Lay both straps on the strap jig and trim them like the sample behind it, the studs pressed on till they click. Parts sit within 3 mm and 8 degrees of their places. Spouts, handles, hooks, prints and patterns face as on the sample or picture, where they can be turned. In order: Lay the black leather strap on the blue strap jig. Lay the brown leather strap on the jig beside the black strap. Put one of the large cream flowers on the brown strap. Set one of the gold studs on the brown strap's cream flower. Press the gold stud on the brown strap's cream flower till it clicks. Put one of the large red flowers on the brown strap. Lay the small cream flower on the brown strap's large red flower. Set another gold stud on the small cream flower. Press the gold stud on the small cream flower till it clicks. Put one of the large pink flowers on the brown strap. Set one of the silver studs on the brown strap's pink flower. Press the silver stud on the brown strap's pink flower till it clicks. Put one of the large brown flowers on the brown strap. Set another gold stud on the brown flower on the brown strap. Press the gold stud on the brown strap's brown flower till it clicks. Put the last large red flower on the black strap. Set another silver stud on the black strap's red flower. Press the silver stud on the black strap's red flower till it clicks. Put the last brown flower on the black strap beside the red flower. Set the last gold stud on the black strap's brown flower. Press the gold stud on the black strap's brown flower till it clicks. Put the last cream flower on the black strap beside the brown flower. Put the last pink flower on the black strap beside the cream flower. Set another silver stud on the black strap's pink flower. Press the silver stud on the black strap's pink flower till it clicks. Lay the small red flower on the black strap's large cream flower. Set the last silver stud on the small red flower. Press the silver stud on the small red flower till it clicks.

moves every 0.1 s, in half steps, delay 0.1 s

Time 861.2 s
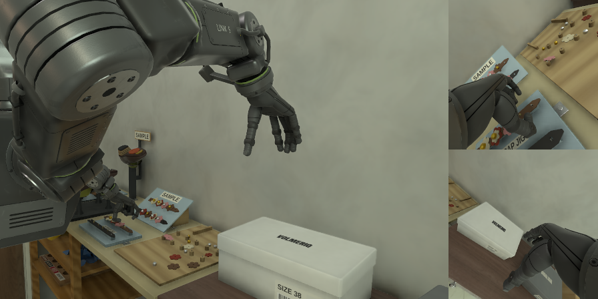C507 R520519404500600500573500568081t513490603i518589604m503590605r489590602l476588586e471489322 L416607548502600496422499437026t513487590i513434591m506463562r492466556l482468550e330529527

L575498383
L575498383503496500500
L575498383
L577500385501496502500e618530523
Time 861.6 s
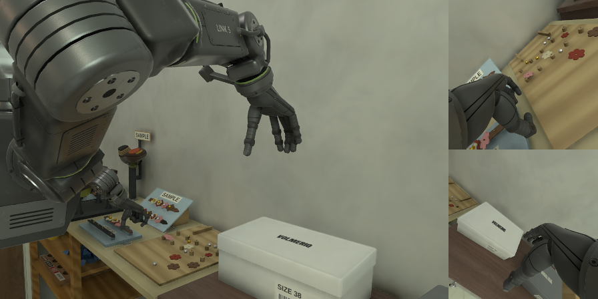C507 R520519404500600500573500568081t513490603i518589604m503590605r489590602l476588586e470489322 L428607530501600498423500436026t513487590i513434591m506463562r492466556l482468550e342532532

L575502383e629532514
L575508386501496502500e638536506
L570520389e640542492
L566530400503496500500
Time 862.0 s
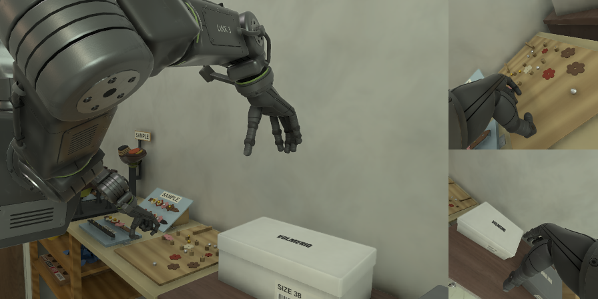C507 R520519404500600500573500568081t513490603i518589604m503590605r489590602l476588586e470489322 L441607512500600499425499434026t513487590i513434591m506463562r492466556l482468550e362537535

L551536421
L534534445
L516524468
hold
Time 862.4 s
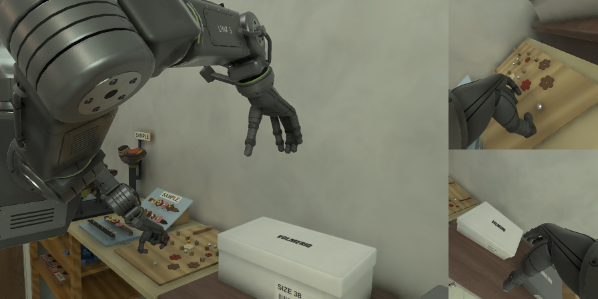C507 R521519404500600500573500568081t513490603i518589604m503590605r489590602l476588586e470489322 L450612499500600500426500433026t513487590i513434591m506463562r492466556l482468550e380544532

hold
hold
hold
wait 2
L497498502
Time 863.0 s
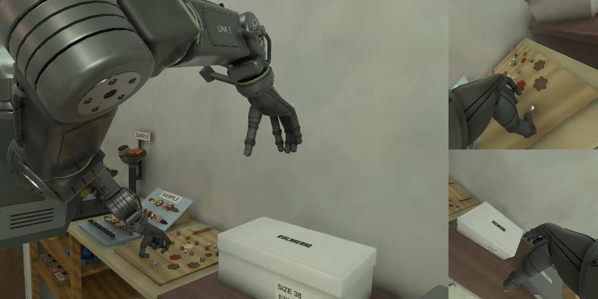C507 R521519404500600500573500568081t513490603i518589604m503590605r489590602l476588586e470489322 L451614496500600500426500433026t513487590i513434591m506463562r492466556l482468550e382546531

hold
L497498502
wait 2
L497518500t501495500i501505500
L497534500
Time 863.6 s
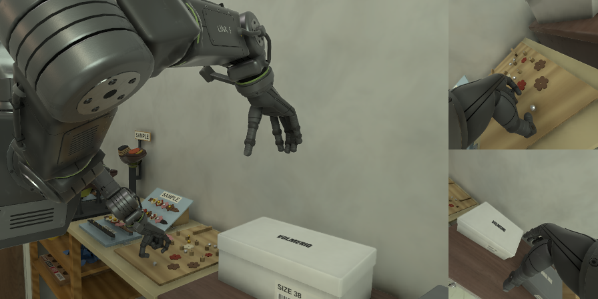C507 R521519404500600500573500568081t513490603i518589604m503590605r489590602l476588586e470489322 L451614496500600500426500433026t513487590i513434591m506463562r492466556l482468550e382546531

L497542500
L497536500i500505500
L496524501t500499500i500505500
Lt500499500
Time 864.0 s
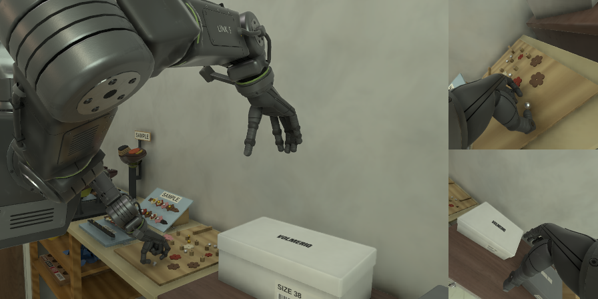C507 R521519404500600500573500568081t513490603i518589604m503590605r489590602l476588586e470489322 L451620496500600500426500433018t514482590i514440591m506463562r492466556l482468550e382549530

L497504500t500497500
Lt500496500
Lt500497499i501504499r500500499
Lt500499500i500500501r499500500
